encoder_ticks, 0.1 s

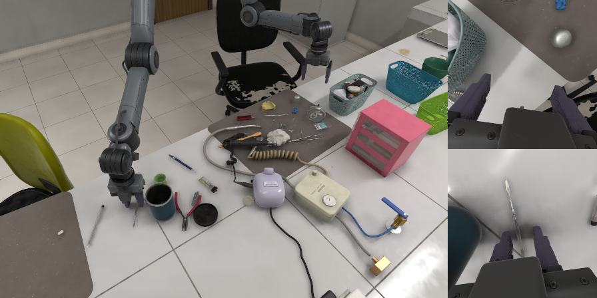R joints 22 26 49 43 2 -77 -10, 366 -697 800, 0 1 -100, -73 -68 0, 34. L joints 12 -2 7 86 -40 -91 -43, 518 221 877, 14 -4 -99, -96 -24 -13, 94. Torso joints 544. Base. Camera 917 -889 1593, -44 52 -73, 76 64 -1
2294,2348,2609,2538,2074,1171,1940,34,2187,2024,2131,3031,1592,1015,1555,94,544,0,0,2048

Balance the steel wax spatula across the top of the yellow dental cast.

2301,2355,2606,2511,2073,1191,1941,34,2187,2024,2131,3031,1592,1015,1555,94,544,0,0,2048
